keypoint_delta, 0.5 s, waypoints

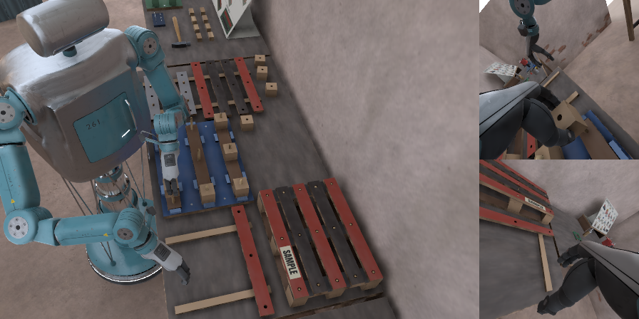R -145 1096 456, 0 100 0, 87 0 -49, 82, tips 15 -2 125, 21 95 126, 4 95 126. L -182 1101 760, 0 100 -1, -23 1 97, 45, tips 15 -15 124, 21 -74 125, 4 -74 126. Base. Camera 1245, 4 78 63, 100 -5 0

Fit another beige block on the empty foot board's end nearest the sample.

R500500500496500502504500497t500500500i500500500m500500500 L499545500504499485497499515t500482497i500511498m500507498 B500500500
